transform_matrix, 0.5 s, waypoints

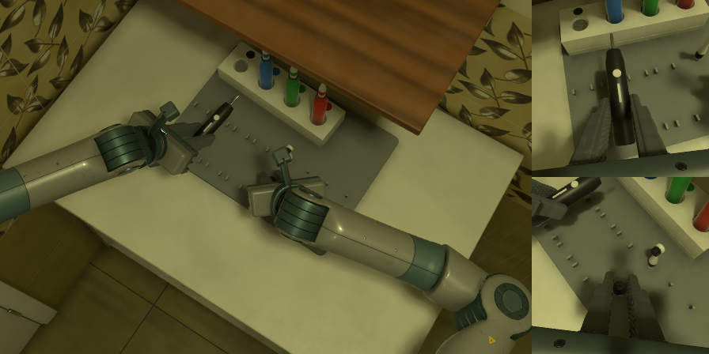R 676 -149 892, 54 17 -83, 17 -98 -10, 18. L 768 -13 892, 45 -44 -78, -68 -74 2, 26. Base. Camera 234 -137 2109, 34 0 -94, -1 -100 0
right matrix: 0.827 0.166 0.537 0.676 0.085 -0.981 0.172 -0.149 0.555 -0.097 -0.826 0.892; gripper: 0.018
left matrix: 0.586 -0.676 0.447 0.768 -0.517 -0.736 -0.436 -0.013 0.624 0.024 -0.781 0.892; gripper: 0.026
base: 0.000 0.000 0.000

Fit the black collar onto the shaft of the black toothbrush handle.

right matrix: 0.767 0.327 0.553 0.687 0.076 -0.901 0.427 -0.142 0.637 -0.285 -0.716 0.929; gripper: 0.000
left matrix: 0.271 -0.864 0.424 0.761 -0.464 -0.503 -0.729 -0.017 0.843 0.001 -0.538 0.894; gripper: 0.000
